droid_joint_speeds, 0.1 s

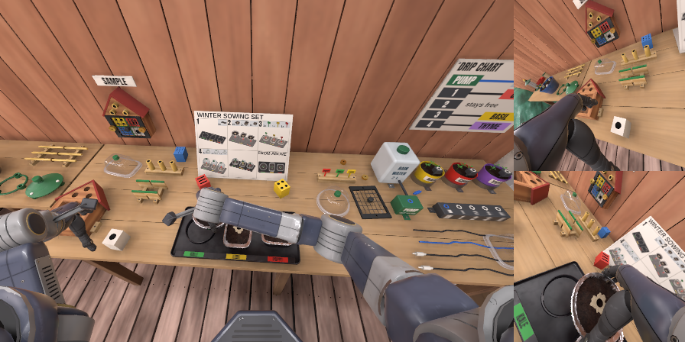R joints -11 47 -68 78 13 -76 56, 449 164 949, 0 0 -100, 92 39 0, 96, tips 15 -21 118, 21 112 121, 4 112 123, -13 111 119, -28 104 103. L joints 101 26 -60 114 23 -87 6, 362 481 1012, 0 0 -100, -83 -57 0, 96, tips 15 20 119, 21 -112 121, 4 -114 121, -13 -115 117, -29 -112 97. Torso joints 690. Base. Head 0 49. Camera 113 2 1548, 66 0 -75, 0 -100 0

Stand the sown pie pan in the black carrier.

[0.01, -0.01, 0.00, 0.02, -0.01, -0.01, 0.00, 0.00, 0.000, 0.000, 0.000, 0.000, 0.000, 0.000, 0.000, 0.000, 0.000, 0.000, 0.000, 0.000, 0.000, 0.000, 0.000, 0.01, -0.01, 0.00, 0.01, 0.00, -0.01, -0.01, 0.00, 0.000, 0.000, 0.000, 0.000, 0.000, 0.000, 0.000, 0.000, 0.000, 0.000, 0.000, 0.000, 0.000, 0.000, 0.000, 0.000, 0.053, -0.002, 0.39, 0.00, 0.00]
